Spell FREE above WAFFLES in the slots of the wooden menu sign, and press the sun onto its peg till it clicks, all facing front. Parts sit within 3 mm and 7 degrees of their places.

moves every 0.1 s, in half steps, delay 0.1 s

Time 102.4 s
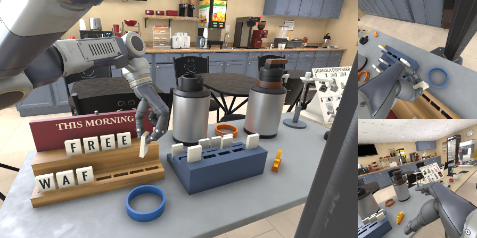C523 R616529340448558562559472576096t515488623i521606624m504606625r487607622l472604602e561539268 L476564373470594482406475522008t515465624i523442626m506442625r490458556l478459551e424516330

L451518488497562501500e489476517
L449520487497560501500e489476513
L445522487497560501500
L440524488497562501500
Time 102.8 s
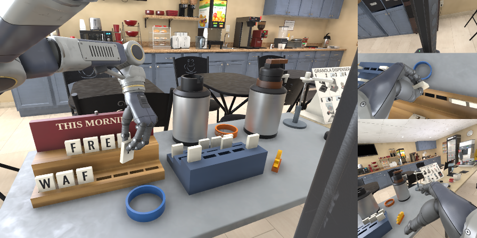C523 R616529340448558562559472576096t515488623i521606624m504606625r487607622l472604602e561539268 L464569371464593495426475563008t515465624i523442626m506442625r490458556l478459551e421510333

L438532489497560501500
L440538490497556503500
L453538495497544503500
L472532500497530501500
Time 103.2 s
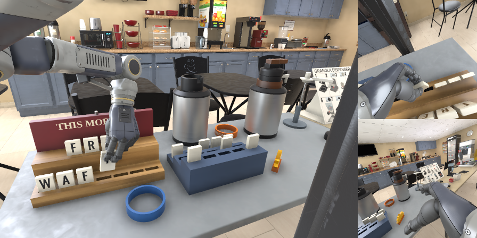C523 R616529340448558562559472576096t515488623i521606624m504606625r487607622l472604602e561539268 L451576370463593509460476589008t515465624i523442626m506442625r490458556l478459551e419506333

L489518500500514500500
hold
hold
hold
hold
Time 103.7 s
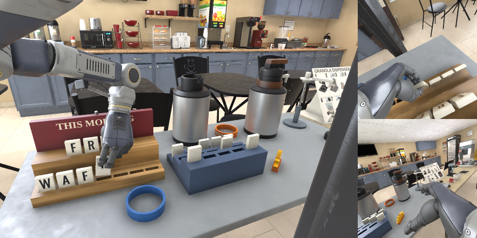C523 R616529340448558562559472576096t515488623i521606624m504606625r487607622l472604602e561539268 L448580370464593512469476592008t515465624i523442626m506442625r490458556l478459551e418505334

L503498499
L503498497
hold
hold
L501498498
